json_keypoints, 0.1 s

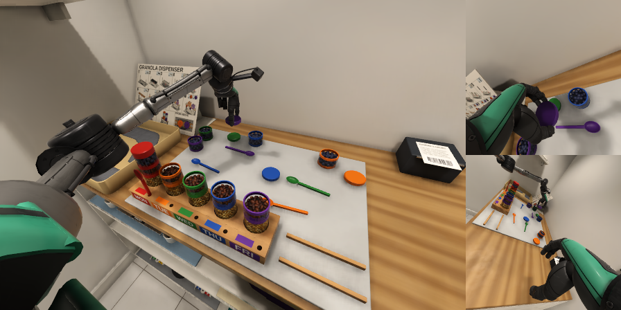R 497 -388 214, 9 24 -97, 36 90 25, 69, tips 15 5 124, 24 89 125, 6 89 126, -10 40 66, -21 40 59. L 658 346 140, -1 0 -100, -93 -36 1, 49, tips 14 -15 124, 25 -79 125, 5 -79 125, -10 -41 57, -22 -41 52. Base. Head 29 31. Camera 138 43 439, 67 41 -61, 48 -88 -6
{"right": {"points": [486.3, -416.6, 330.1, 480.6, -427.8, 202.8, 512.5, -347.8, 225.5], "thumb": [15.0, 4.6, 124.2], "index": [23.8, 88.7, 125.4], "middle": [6.5, 88.7, 125.5], "ring": [-10.0, 40.0, 66.0], "little": [-21.2, 39.5, 59.1]}, "left": {"points": [659.6, 345.9, 260.2, 626.0, 333.4, 140.6, 690.4, 358.3, 139.8], "thumb": [14.4, -14.9, 124.2], "index": [24.5, -78.9, 125.4], "middle": [5.1, -79.0, 125.2], "ring": [-9.6, -41.4, 56.5], "little": [-21.6, -40.6, 51.9]}, "base": [0.0, 0.0, 0.000], "head": [0.501, 0.544]}

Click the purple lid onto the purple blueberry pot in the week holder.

{"right": {"points": [486.5, -416.7, 330.0, 480.7, -427.9, 202.7, 512.7, -347.9, 225.3], "thumb": [14.8, 4.2, 124.3], "index": [23.7, 88.5, 125.4], "ring": [-10.1, 40.0, 66.1], "little": [-20.9, 39.6, 59.2]}, "left": {"points": [638.2, 392.4, 255.6, 613.4, 378.5, 135.9, 660.2, 406.1, 135.3], "thumb": [20.2, -66.5, 103.0], "index": [21.3, -50.1, 118.1], "middle": [5.1, -52.2, 116.1], "ring": [-10.6, -42.3, 55.7], "little": [-21.6, -41.5, 51.0]}, "base": [0.0, -0.1, 0.000]}
